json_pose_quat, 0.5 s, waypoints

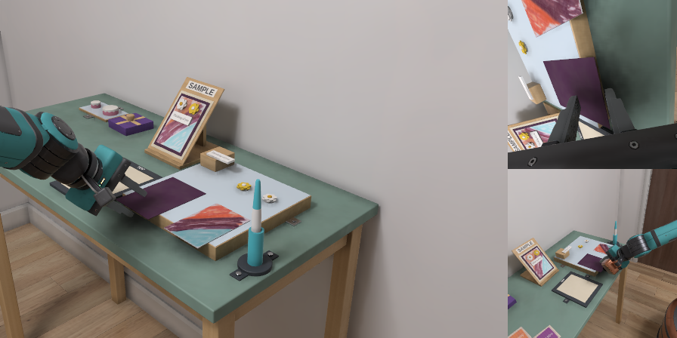R 617 302 16, 70 8 -71, -71 -8 -70, 35. Camera 200 -511 514, 60 68 -43, 76 -65 4
{"arm": {"position": [0.617, 0.302, 0.016], "rotation": [0.285, -0.690, 0.615, -0.252], "gripper": 0.035}}

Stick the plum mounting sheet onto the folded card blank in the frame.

{"arm": {"position": [0.629, 0.303, 0.037], "rotation": [0.287, -0.689, 0.616, -0.252]}}
